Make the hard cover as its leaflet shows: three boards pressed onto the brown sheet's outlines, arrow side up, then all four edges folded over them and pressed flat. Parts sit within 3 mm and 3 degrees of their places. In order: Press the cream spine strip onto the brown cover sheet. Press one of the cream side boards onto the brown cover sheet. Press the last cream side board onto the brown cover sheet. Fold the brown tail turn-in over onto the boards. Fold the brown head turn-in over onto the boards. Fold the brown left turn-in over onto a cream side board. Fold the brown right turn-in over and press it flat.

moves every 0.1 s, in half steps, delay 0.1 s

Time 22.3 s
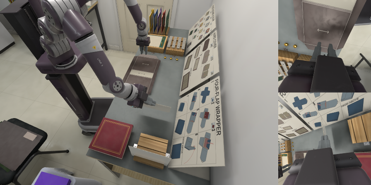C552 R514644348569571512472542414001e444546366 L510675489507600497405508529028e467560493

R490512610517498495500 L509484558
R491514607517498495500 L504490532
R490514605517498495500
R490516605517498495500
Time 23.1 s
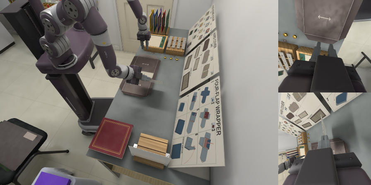C552 R511652394574561529476564427001e454549383 L511673496509600497405509529028e467558498

R492520605515498493500
R492520603515498495500 L498498501
R492520603517498495500
R492520603517500493500
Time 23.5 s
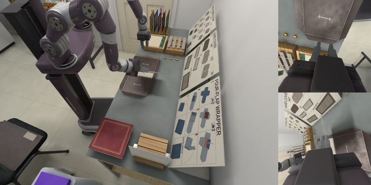C552 R510657419576553536479574436001e461556397 L511673497509600497405509529028e467558498

R492522603515500495500
R492524605515498495500
R494522602515498493500
R493520600515500493500
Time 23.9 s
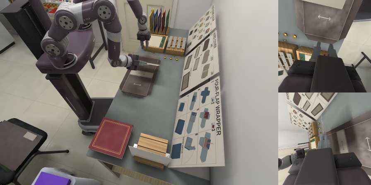C552 R509662439578547541482580443001e465565416 L511673497509600497405509529028e467558498

R492522599515500495500
R493530586513498496500
R497536566511498496500
R501538544
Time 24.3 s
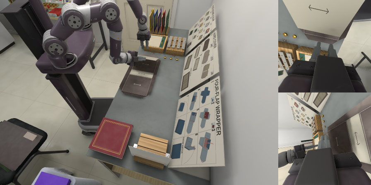C552 R509670458579540546484586451001e465576432 L511673497509600497405509529028e467558498

R503536524504500499500
R501522510
Re516514510
Re514506506
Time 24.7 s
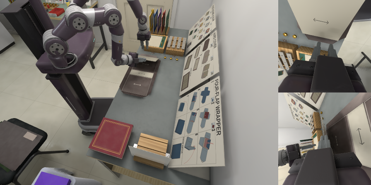C552 R509674461579540546485586452001e465582436 L511673497509600497405509529028e467558498

Re512506505
Re512506505
Re512506505
Re512506505
Re512506505
Re512506505
Re512506505
R497500497e513504502 Le500502500
L497498497
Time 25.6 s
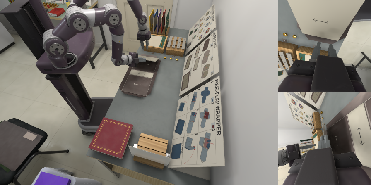C552 R509674461579540546485586452001e466582436 L511673497509600497405509529028e467558498

hold
hold
hold
R497502503501500498500
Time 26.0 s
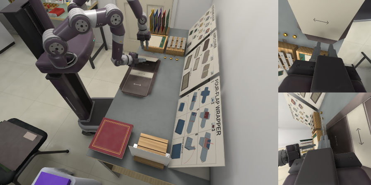C552 R509674460579540546484586452001e467582436 L511673496509600497405509529028e467558498

R494506506
R495508504
R496506501
R498504499
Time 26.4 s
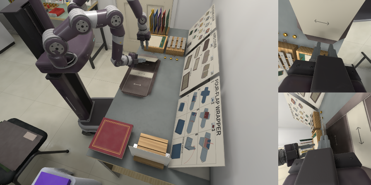C552 R509676461580539546485587452001e467585437 L511673497509600497405509529028e467558498

R498502499
hold
hold
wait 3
R498498499500500500540
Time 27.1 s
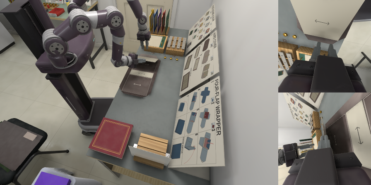C552 R509677461580539546485587452001e467585437 L511673496509600497405509529028e467558498

R498498499500500500540
R498498499500500500540
R498498499500500500540
R500498500500500500531
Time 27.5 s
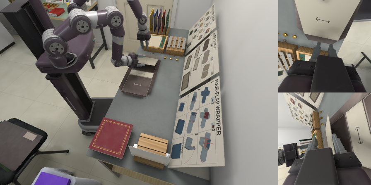C552 R508677461580539546485587452081e467585437 L511673496509600497405509529028e467558498

hold
R497508497
R496526493
R495532491
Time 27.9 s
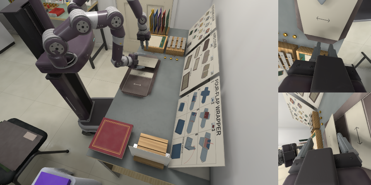C552 R508679461579539546485587452084e467588437 L511673496509600497405509529028e467558498

R496526493
R495514491
R493504485
R492498480
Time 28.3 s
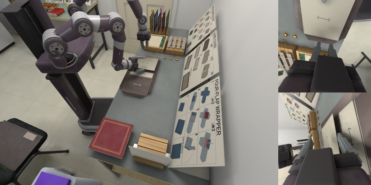C552 R508683459580539546485587452084e468592436 L511673497509600497405509529028e466558498

R490494476
R491484469
R488470460
R485454450494500502500
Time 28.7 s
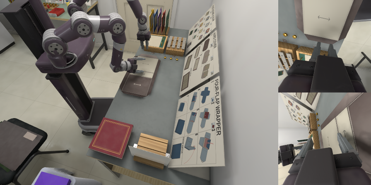C552 R505679451579540546485586452084e470589429 L511673496509600497405509529028e467558498

R482438443489500504500
R482436428484500503496
R486446414482500503500
R494460404483500505495
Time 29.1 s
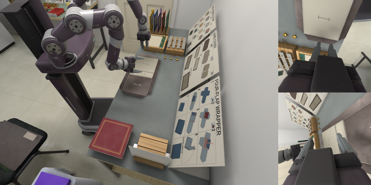C552 R502666434578548540482579442074e469573415 L511673496509600497405509529028e467558498

R498472398483500505500
R497478394483500505495
R497478394481502506500
R497478394480502504494
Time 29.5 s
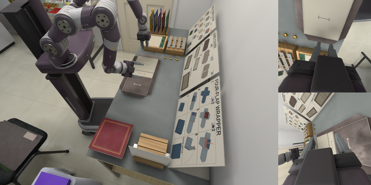C552 R502662411576555533479570432063e465562393 L511673496509600497405509529028e467558498

R497478394480500504500
R496478392481500506495
R499476394481502506500
R499476394481502506495
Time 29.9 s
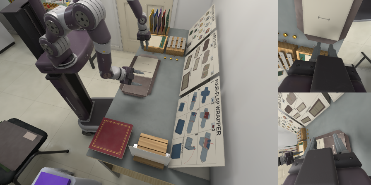C552 R502657391575561526477560424058e455553377 L511673496509600497405509529028e467558498

R497476394481502506500
R499476394481502506495
R499476394481502506500
R496476392479502506495
